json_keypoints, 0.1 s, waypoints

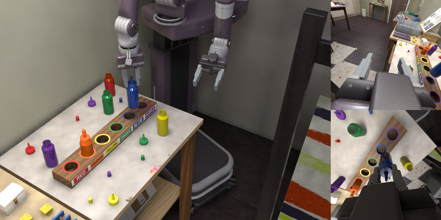R 163 -448 207, 2 1 -100, 39 92 1, 32. L 346 -248 215, 51 -82 -26, -85 -53 0, 68. Base. Camera 1171 -1065 997, -62 48 -62, 61 79 0
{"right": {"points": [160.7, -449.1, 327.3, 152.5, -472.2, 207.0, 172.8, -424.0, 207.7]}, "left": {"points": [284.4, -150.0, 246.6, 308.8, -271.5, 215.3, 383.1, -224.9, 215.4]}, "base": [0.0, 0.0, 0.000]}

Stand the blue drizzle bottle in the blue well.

{"right": {"points": [145.3, -456.4, 292.5, 141.7, -465.3, 172.5, 150.7, -447.5, 172.5]}, "left": {"points": [284.3, -150.5, 246.4, 309.5, -271.8, 215.1, 383.5, -224.6, 214.8]}, "base": [0.0, 0.1, 0.000]}
